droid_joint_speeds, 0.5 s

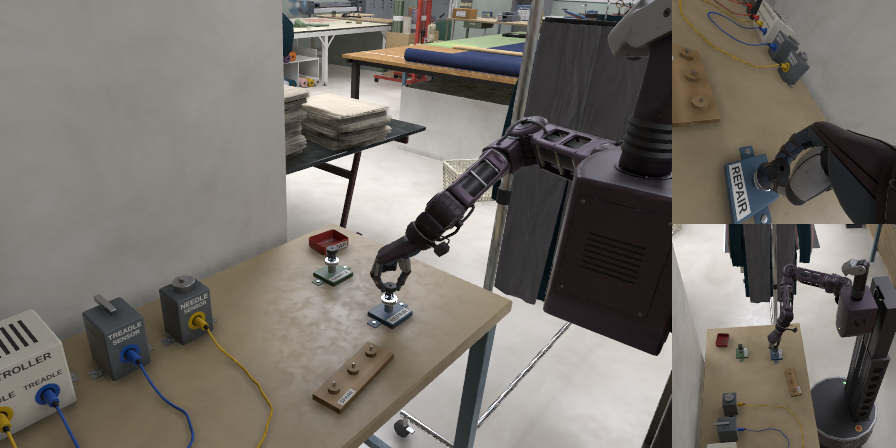R joints 88 41 -116 120 -141 47 -112, 453 -53 73, -1 0 -100, 83 56 -1, 16, tips 10 26 104, 19 55 105, 7 54 104, -8 34 50, -18 33 45. Torso joints 716. Base. Camera -48 740 667, 57 -69 -44, -76 -64 2

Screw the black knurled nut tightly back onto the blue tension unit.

[0.05, -0.44, -0.07, 0.01, 0.07, 1.04, 1.52, 0.98, 0.002, 0.000, 0.000, 0.000, 0.000, 0.000, 0.000, 0.000, 0.000, 0.000, 0.002, -0.005, -0.001, 0.002, -0.004, 0.001, 0.000, 0.000, 0.000]
